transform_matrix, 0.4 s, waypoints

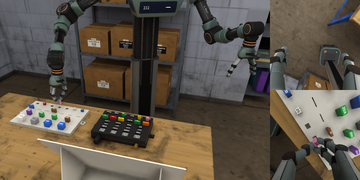R 311 -614 53, 6 -9 -99, 57 -82 11, 0, tips 0 -9 145, 12 12 148, -12 2 144. L 511 352 204, 0 0 -100, 0 -100 0, 126, tips 0 75 145, 12 -74 147, -12 -74 147. Base. Camera 1396 -466 678, -85 22 -48, 24 97 1
right matrix: 0.823 0.565 0.059 0.311 0.569 -0.817 -0.093 -0.614 -0.004 0.110 -0.994 0.053; gripper: 0.000; thumb: 0.000 -0.009 0.145; index: 0.012 0.012 0.148; middle: -0.012 0.002 0.144
left matrix: 1.000 0.000 -0.002 0.511 0.000 -1.000 0.000 0.352 -0.002 0.000 -1.000 0.204; gripper: 0.126; thumb: 0.000 0.075 0.145; index: 0.012 -0.074 0.147; middle: -0.012 -0.074 0.147
base: 0.000 0.000 0.000

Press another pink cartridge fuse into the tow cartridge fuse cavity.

right matrix: 0.831 0.554 0.057 0.353 0.557 -0.826 -0.094 -0.546 -0.005 0.110 -0.994 0.082; thumb: 0.000 -0.003 0.142; index: 0.012 0.001 0.143
left matrix: 1.000 0.000 -0.001 0.511 0.000 -1.000 -0.001 0.352 -0.001 0.001 -1.000 0.204
